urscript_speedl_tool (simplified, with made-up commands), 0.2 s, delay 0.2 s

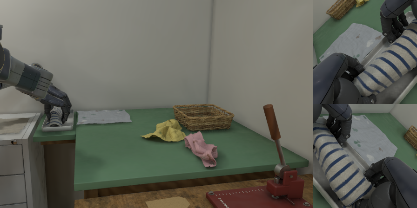R -436 360 1268, 3 99 10, 83 -8 56, 26, tips 15 28 124, 21 72 126, 4 66 124, -12 63 122, -28 65 109. L -467 359 1398, 7 99 -7, -99 8 10, 35, tips 17 -24 124, 20 -76 125, 4 -71 125, -13 -68 122, -28 -70 109. Base. Camera 385, 0 21 98, 100 -2 0

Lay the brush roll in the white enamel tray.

right: speedl(in_tool([0.000, 0.000, 0.000, 0.00, 0.00, 0.00]), a=5)
right: rq_move(225)
right: set_thumb([0.000, 0.000, 0.000])
right: set_index([0.000, 0.000, 0.000])
right: set_middle([0.000, 0.000, 0.000])
right: set_ring([0.000, 0.000, 0.000])
right: set_little([0.000, 0.000, 0.000])
left: speedl(in_tool([0.000, 0.000, 0.002, 0.00, 0.00, 0.00]), a=5)
left: rq_move(202)
left: set_thumb([0.000, 0.000, 0.000])
left: set_index([0.000, 0.000, 0.000])
left: set_middle([0.000, 0.000, 0.000])
left: set_ring([0.000, 0.000, 0.000])
left: set_little([0.000, 0.000, 0.000])
set_base([0.000, 0.000, 0.00])
